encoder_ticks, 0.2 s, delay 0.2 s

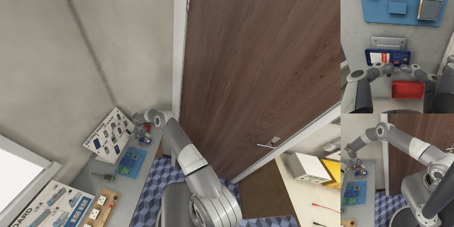R joints -21 80 25 56 -47 58 -40, 645 390 45, 0 2 -100, 30 95 2, 12, tips 0 -19 158, 30 124 157, 0 16 160, -30 122 160. Torso joints 909. Base. Camera 21 153 1000, 70 -3 -71, -5 -100 0
1805,2955,2332,2687,1508,2702,1595,12,0,-19,158,30,124,157,0,16,160,-30,122,160,909,0,0,2048

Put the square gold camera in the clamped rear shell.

1808,2942,2335,2714,1504,2691,1584,15,0,-21,158,30,125,157,0,18,159,-30,125,157,909,0,0,2048
